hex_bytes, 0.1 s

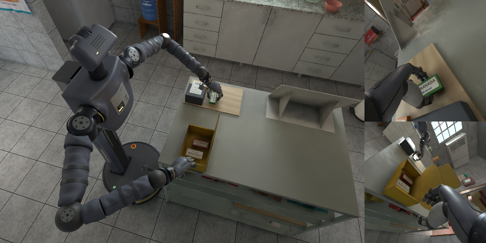R 26 968 385, 43 90 3, 46 -24 86, 39, tips 15 20 124, 21 74 125, 4 74 125, -13 75 121, -27 77 109. L 220 1104 949, -1 100 0, -98 -1 21, 40, tips 15 -17 124, 24 -72 125, 7 -73 125, -10 -40 59, -21 -40 54. Base. Camera 2002, 1 83 56, 100 -1 0

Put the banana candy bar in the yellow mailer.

8008008008008008009668008008008008008008008008008008008008008008008457F07A47FA803854BBC7F37F17FD8008008008008008008008008007FE7FE7F2800800800
